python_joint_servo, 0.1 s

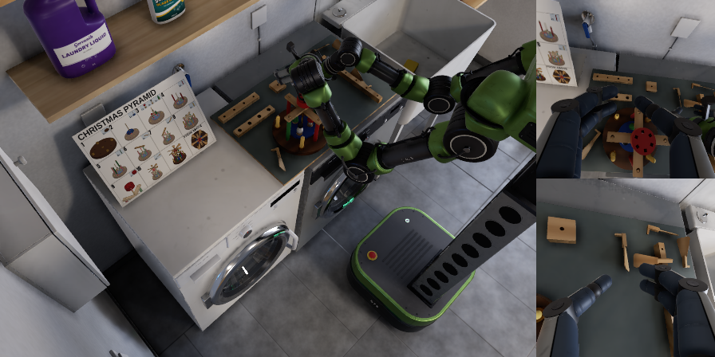R joints -30 33 80 4 -79 102, 703 46 984, 56 -35 -75, -2 -91 41, 34, tips 0 -26 145, 12 25 147, -12 25 147. L joints 19 29 118 56 -105 93, 655 285 1185, 71 -3 -70, 1 -100 4, 21, tips 0 20 145, 12 -18 147, -12 -18 146. Torso joints 639. Base. Camera -33 1015 2198, 37 -36 -86, -68 -73 1
right.servo_j([-0.516, 0.573, 1.390, 0.062, -1.384, 1.782])
right.gripper.move(0.034)
right.move_thumb(0.000, -0.026, 0.145)
right.move_index(0.012, 0.025, 0.147)
right.move_middle(-0.012, 0.025, 0.147)
left.servo_j([0.328, 0.514, 2.057, 0.984, -1.833, 1.616])
left.gripper.move(0.021)
left.move_thumb(0.000, 0.020, 0.145)
left.move_index(0.012, -0.018, 0.147)
left.move_middle(-0.012, -0.018, 0.146)
torso.move(0.639)
base.move(0.000, 0.000, 0.000)

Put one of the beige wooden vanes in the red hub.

right.servo_j([-0.483, 0.645, 1.122, 0.058, -1.295, 1.752])
right.gripper.move(0.035)
right.move_thumb(0.000, -0.027, 0.145)
right.move_middle(-0.012, 0.026, 0.147)
left.servo_j([0.304, 0.522, 2.053, 0.939, -1.852, 1.593])
left.move_index(0.012, -0.019, 0.147)
